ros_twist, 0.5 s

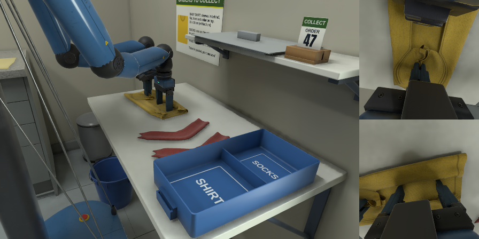R 491 61 834, 0 0 -100, 5 -100 0, 80. L 472 208 846, 0 1 -100, -100 -4 0, 4. Base. Camera 73 -860 1257, 43 79 -44, 88 -47 1

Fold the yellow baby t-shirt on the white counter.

right_twist: {linear: {x: 0.000, y: 0.000, z: 0.000}, angular: {x: 0.00, y: 0.00, z: 0.00}}
right_gripper: {position: 0.080}
left_twist: {linear: {x: -0.010, y: -0.001, z: 0.019}, angular: {x: 0.01, y: -0.26, z: 0.00}}
left_gripper: {position: 0.001}
cmd_vel: {linear: {x: 0.000, y: 0.000}, angular: {z: 0.000}}
